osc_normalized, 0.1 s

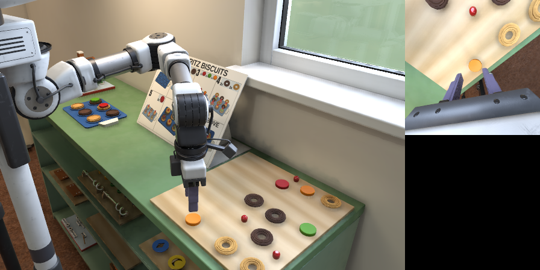R 383 -376 71, 0 0 -100, -65 -76 0, 46. Camera -80 -787 560, 69 56 -46, 64 -77 0

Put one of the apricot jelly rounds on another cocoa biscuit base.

[-0.005, -0.006, -0.006, 0.000, 0.000, 0.000, 0.17]
